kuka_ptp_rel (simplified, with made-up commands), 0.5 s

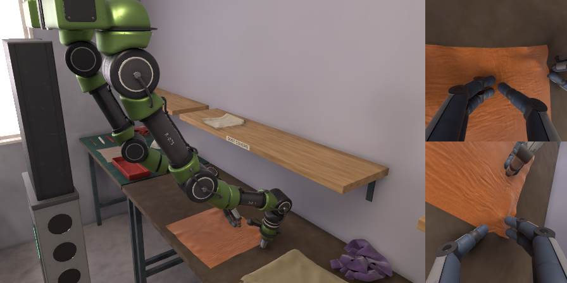R joints 7 21 50 7 -80 -57, 592 -185 808, 33 59 -74, 60 48 64, 28, tips 0 -22 145, 12 23 147, -12 23 147. L joints -18 17 51 65 -54 62, 567 -49 802, 31 -28 -91, -11 -96 25, 4, tips 0 11 145, 12 -10 147, -12 -9 146. Torso joints 758. Base. Camera -208 -1018 1607, 52 79 -33, 83 -55 0

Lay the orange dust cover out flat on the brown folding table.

R: PTP_REL {A1 0.30, A2 -1.92, A3 6.93, A4 -0.13, A5 -4.98, A6 0.34}
R: GRIP(65.6)
R: SET_thumb({thumb_x 0.0, thumb_y -19.7, thumb_z -1.4})
R: SET_index({index_x 0.0, index_y 13.5, index_z 0.0})
R: SET_middle({middle_x 0.0, middle_y 11.5, middle_z 0.3})
L: PTP_REL {A1 -0.05, A2 -2.29, A3 7.38, A4 -3.22, A5 -2.19, A6 5.60}
L: GRIP(33.9)
L: SET_thumb({thumb_x 0.0, thumb_y 16.8, thumb_z -0.1})
L: SET_index({index_x 0.0, index_y -17.1, index_z -0.1})
L: SET_middle({middle_x 0.0, middle_y -22.1, middle_z 0.1})
